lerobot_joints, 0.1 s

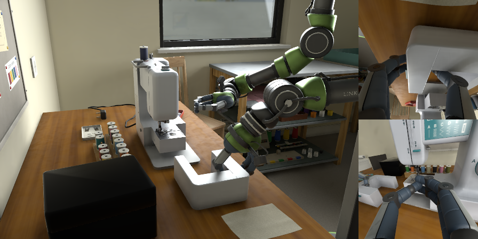R joints 30 -5 68 84 -95 -25, 498 -199 137, 89 46 -7, 46 -89 0, 0, tips 0 0 142, 12 2 145, -12 2 145. L joints -14 -8 90 -2 -39 -151, 472 86 47, 5 -30 -95, 99 14 1, 38, tips 0 28 146, 12 -27 147, -12 -28 147. Torso joints 728. Base. Camera 721 726 433, -16 -93 -34, -99 17 0
{"right_j1.pos": 29.7, "right_j2.pos": -5.2, "right_j3.pos": 67.9, "right_j4.pos": 84.0, "right_j5.pos": -95.0, "right_j6.pos": -25.4, "right_grip.pos": 0, "right_thumb_x.pos": 0.0, "right_thumb_y.pos": -0.2, "right_thumb_z.pos": 142.2, "right_index_x.pos": 11.5, "right_index_y.pos": 2.3, "right_index_z.pos": 144.7, "right_middle_x.pos": -11.5, "right_middle_y.pos": 2.3, "right_middle_z.pos": 144.5, "left_j1.pos": -13.8, "left_j2.pos": -8.0, "left_j3.pos": 90.2, "left_j4.pos": -2.0, "left_j5.pos": -38.6, "left_j6.pos": -150.5, "left_grip.pos": 30, "left_thumb_x.pos": 0.0, "left_thumb_y.pos": 27.6, "left_thumb_z.pos": 145.5, "left_index_x.pos": 11.5, "left_index_y.pos": -26.6, "left_index_z.pos": 146.6, "left_middle_x.pos": -11.5, "left_middle_y.pos": -27.7, "left_middle_z.pos": 146.8, "t1.pos": 728.2, "forward.pos": 0.0, "left.pos": 0.0, "turn_left.pos": 0.0}

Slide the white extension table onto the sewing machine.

{"right_j1.pos": 29.7, "right_j2.pos": -5.2, "right_j3.pos": 67.9, "right_j4.pos": 84.0, "right_j5.pos": -95.0, "right_j6.pos": -25.4, "right_grip.pos": 0, "right_thumb_x.pos": 0.0, "right_thumb_y.pos": 17.9, "right_thumb_z.pos": 130.5, "right_index_x.pos": 11.5, "right_index_y.pos": -13.8, "right_index_z.pos": 136.1, "right_middle_x.pos": -11.5, "right_middle_y.pos": -13.2, "right_middle_z.pos": 136.2, "left_j1.pos": -13.8, "left_j2.pos": -8.0, "left_j3.pos": 90.2, "left_j4.pos": -2.0, "left_j5.pos": -38.6, "left_j6.pos": -150.5, "left_grip.pos": 15, "left_thumb_x.pos": 0.0, "left_thumb_y.pos": 6.0, "left_thumb_z.pos": 136.6, "left_index_x.pos": 11.5, "left_index_y.pos": -10.9, "left_index_z.pos": 141.6, "left_middle_x.pos": -11.5, "left_middle_y.pos": -11.1, "left_middle_z.pos": 141.8, "t1.pos": 728.3, "forward.pos": 0.0, "left.pos": 0.0, "turn_left.pos": 0.0}
